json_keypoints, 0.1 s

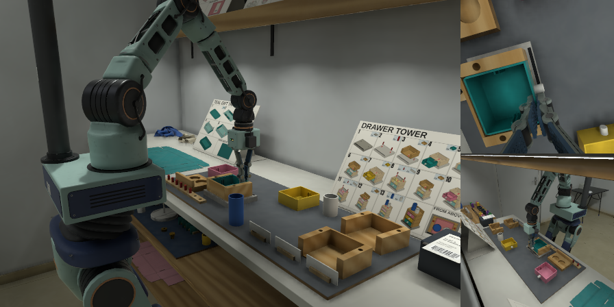R 488 136 66, 0 -1 -100, 100 0 0, 2. Base. Camera -213 -849 466, 53 81 -24, 83 -55 -1
{"arm": {"points": [488.6, 136.3, 185.5, 477.2, 135.7, 65.6, 499.4, 135.7, 65.5]}, "base": [0.0, 0.0, 0.000]}

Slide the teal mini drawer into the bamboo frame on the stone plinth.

{"arm": {"points": [487.3, 134.7, 185.5, 471.1, 134.9, 65.5, 504.3, 134.9, 65.6]}, "base": [-0.2, 0.2, 0.000]}
